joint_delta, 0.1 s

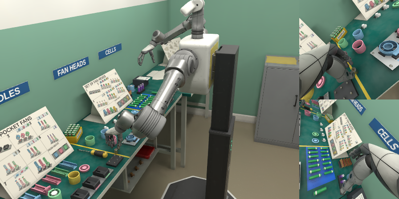R joints 86 96 -116 87 -26 40 104, 572 -498 288, 0 0 -100, 71 71 0, 104, tips 9 -10 133, 25 112 135, 6 113 135, -11 113 131. L joints -1 75 -52 129 1 -44 72, 412 349 49, -1 0 -100, -99 17 0, 22, tips 15 -31 135, 26 -70 136, 7 -70 135, -11 -43 71. Torso joints 820. Base. Camera -268 1404 863, 37 -84 -40, -92 -39 -4

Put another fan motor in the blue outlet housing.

Rt500500500i500500500m500500500r500500500 L495477497478485506495500t500500499i500499500m500500500r500500500 B500500500
